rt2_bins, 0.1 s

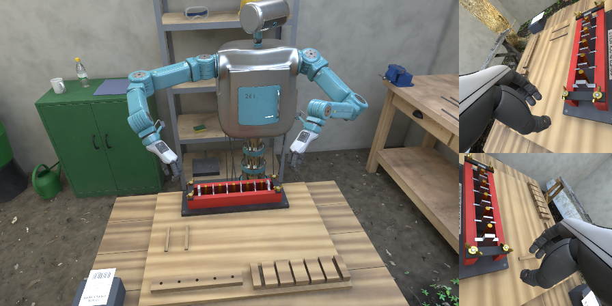R 518 -389 1051, 0 0 -100, 71 70 0, 33, tips 15 23 124, 21 71 125, 4 71 125. L 514 80 1052, 0 0 -100, -71 70 0, 32, tips 15 -23 124, 21 -71 125, 4 -70 125. Base. Camera 1386 -223 1716, -83 5 -56, 8 100 -3

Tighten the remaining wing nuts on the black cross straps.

0 128 128 128 128 128 128 167 128 128 128 128 128 128 128 128 128 128 128 128 128 128 128 170 128 128 128 128 128 128 128 128 128 128 128 128
